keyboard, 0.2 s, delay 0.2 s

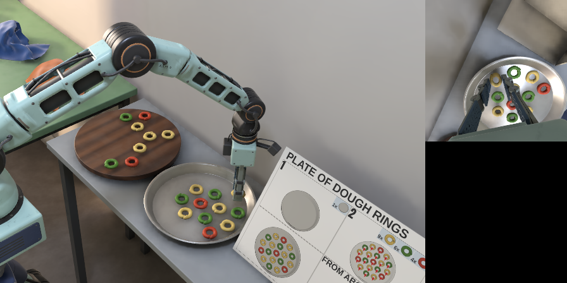R 138 1062 1082, 0 100 -1, -3 -1 -100, 33. Base. Camera 1110, 4 64 77, 100 -6 0

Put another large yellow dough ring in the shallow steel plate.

> a1 f5 x2
